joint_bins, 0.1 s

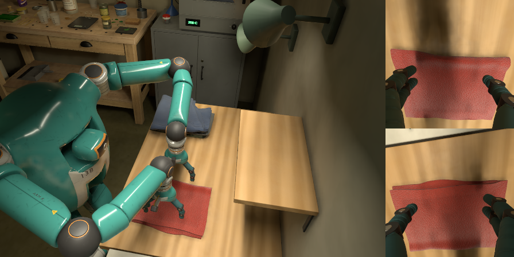R joints 85 31 -77 96 82 -85 -104, 408 -4 883, 0 -1 -100, -99 -11 0, 113, tips 0 -65 146, 12 64 147, -12 65 147. L joints 83 60 -84 117 -95 74 82, 384 164 883, -1 -1 -100, 99 12 -1, 113, tips 0 66 146, 12 -64 147, -12 -64 147. Torso joints 487. Base. Camera 682 -506 1783, -25 71 -66, 93 35 3

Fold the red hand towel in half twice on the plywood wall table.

128 128 128 127 127 129 126 213 128 129 128 128 127 128 128 127 128 129 127 125 127 128 126 128 211 128 127 128 128 129 128 128 129 128 128 128 128 128
